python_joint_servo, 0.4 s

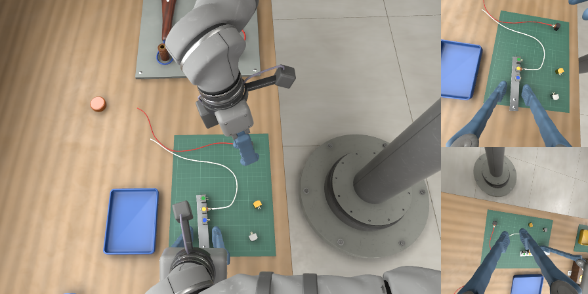R joints 71 19 -70 78 -133 114 15, 557 -23 111, -16 23 -96, -3 97 24, 24. L joints 76 9 -89 27 -96 93 -123, 679 93 21, -13 -42 -90, -95 31 -1, 36. Camera 648 193 696, -8 -37 -93, -96 29 -3
right.servo_j([1.243, 0.326, -1.228, 1.353, -2.313, 1.988, 0.264])
right.gripper.move(0.024)
left.servo_j([1.319, 0.159, -1.558, 0.469, -1.677, 1.615, -2.153])
left.gripper.move(0.036)

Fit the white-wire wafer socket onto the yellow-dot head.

left.servo_j([1.377, 0.343, -1.551, 0.847, -1.697, 1.599, -1.937])
left.gripper.move(0.038)
